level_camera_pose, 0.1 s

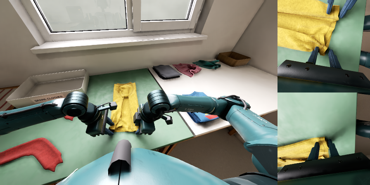R -4 419 205, -31 95 5, 8 8 -99, 30. L -130 419 203, 30 95 8, 8 6 -99, 34. Base. Head -8 43. Camera 436, 0 68 73, 100 0 0
R499605301469595505508508401030 L467605301530595508508506401034 B500500500 E500500

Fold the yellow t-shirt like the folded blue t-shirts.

L468605301
